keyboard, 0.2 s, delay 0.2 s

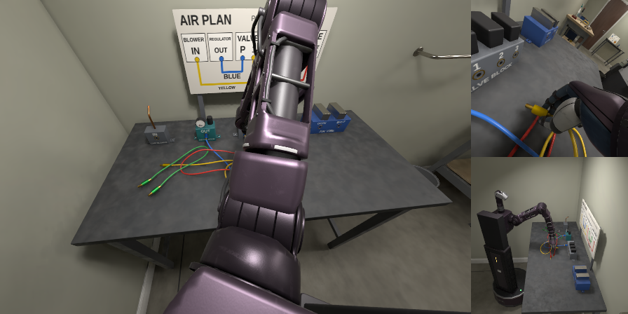R 108 468 467, -11 99 13, 99 10 7, 8, tips 14 28 104, 20 51 105, 5 46 104, -9 36 47, -18 35 43. Base. Head -71 48. Camera 531, 0 74 67, 100 0 0

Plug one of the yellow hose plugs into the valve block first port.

> a2 f1 w14 x8
